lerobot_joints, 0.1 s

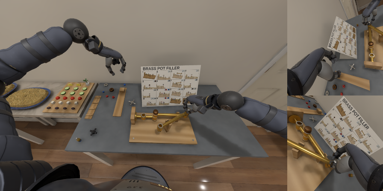R joints 68 65 -77 124 61 -56 31, 479 -190 146, 0 1 -100, 84 54 0, 8, tips 22 38 122, 23 57 124, 7 67 126, -10 42 56, -22 42 51. L joints 101 60 -83 103 100 -67 -1, 540 222 322, 0 -1 -100, -71 71 -1, 34, tips 15 -22 124, 24 -71 125, 6 -71 126, -10 -41 65, -21 -39 59. Torso joints 760. Base. Camera 127 15 610, 67 11 -73, 16 -99 0
{"right_j1.pos": 68.5, "right_j2.pos": 64.8, "right_j3.pos": -77.0, "right_j4.pos": 123.6, "right_j5.pos": 61.4, "right_j6.pos": -56.0, "right_j7.pos": 30.9, "right_grip.pos": 9, "right_thumb_x.pos": 22.3, "right_thumb_y.pos": 38.3, "right_thumb_z.pos": 122.3, "right_index_x.pos": 23.2, "right_index_y.pos": 56.9, "right_index_z.pos": 124.0, "right_middle_x.pos": 7.1, "right_middle_y.pos": 66.6, "right_middle_z.pos": 125.7, "right_ring_x.pos": -10.3, "right_ring_y.pos": 42.0, "right_ring_z.pos": 56.0, "right_little_x.pos": -21.8, "right_little_y.pos": 41.5, "right_little_z.pos": 50.9, "left_j1.pos": 100.5, "left_j2.pos": 59.9, "left_j3.pos": -82.9, "left_j4.pos": 102.7, "left_j5.pos": 99.6, "left_j6.pos": -67.3, "left_j7.pos": -0.7, "left_grip.pos": 35, "left_thumb_x.pos": 14.6, "left_thumb_y.pos": -22.3, "left_thumb_z.pos": 124.2, "left_index_x.pos": 23.6, "left_index_y.pos": -70.9, "left_index_z.pos": 125.3, "left_middle_x.pos": 6.5, "left_middle_y.pos": -71.1, "left_middle_z.pos": 125.6, "left_ring_x.pos": -10.3, "left_ring_y.pos": -40.6, "left_ring_z.pos": 65.4, "left_little_x.pos": -21.1, "left_little_y.pos": -39.2, "left_little_z.pos": 59.4, "t1.pos": 759.6, "forward.pos": 0.0, "left.pos": 0.0, "turn_left.pos": 0.0}

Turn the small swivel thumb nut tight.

{"right_j1.pos": 68.1, "right_j2.pos": 65.0, "right_j3.pos": -76.7, "right_j4.pos": 124.3, "right_j5.pos": 58.4, "right_j6.pos": -57.9, "right_j7.pos": 35.8, "right_grip.pos": 0, "right_thumb_x.pos": 19.3, "right_thumb_y.pos": 52.3, "right_thumb_z.pos": 116.3, "right_index_x.pos": 22.2, "right_index_y.pos": 50.9, "right_index_z.pos": 121.0, "right_middle_x.pos": 5.1, "right_middle_y.pos": 47.6, "right_middle_z.pos": 116.7, "right_ring_x.pos": -10.6, "right_ring_y.pos": 42.1, "right_ring_z.pos": 55.8, "right_little_x.pos": -21.2, "right_little_y.pos": 41.3, "right_little_z.pos": 51.4, "left_j1.pos": 100.7, "left_j2.pos": 59.6, "left_j3.pos": -83.0, "left_j4.pos": 102.9, "left_j5.pos": 99.3, "left_j6.pos": -67.4, "left_j7.pos": -0.2, "left_grip.pos": 35, "left_thumb_x.pos": 14.7, "left_thumb_y.pos": -22.3, "left_thumb_z.pos": 124.2, "left_index_x.pos": 23.6, "left_index_y.pos": -71.1, "left_index_z.pos": 125.2, "left_middle_x.pos": 6.4, "left_middle_y.pos": -71.6, "left_middle_z.pos": 125.6, "left_ring_x.pos": -10.4, "left_ring_y.pos": -40.7, "left_ring_z.pos": 65.2, "left_little_x.pos": -20.8, "left_little_y.pos": -39.1, "left_little_z.pos": 59.3, "t1.pos": 759.7, "forward.pos": 0.0, "left.pos": 0.0, "turn_left.pos": 0.0}
